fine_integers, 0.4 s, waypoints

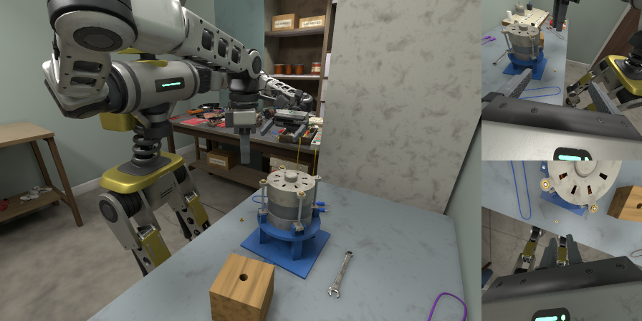R 365 -54 211, 0 0 -100, 42 -91 0, 19. L 374 194 198, -18 -92 -35, -98 19 0, 110. Base. Camera 592 -540 426, -41 83 -39, 90 43 -2
36508,-5385,21052,30655,6774,30,1915,37410,19423,19777,12958,-15797,9015,11000,0,0,0

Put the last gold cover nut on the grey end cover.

34738,-4017,16052,25559,18279,-7,1915,37511,19360,19826,12957,-15797,9017,11000,-62,-5,2
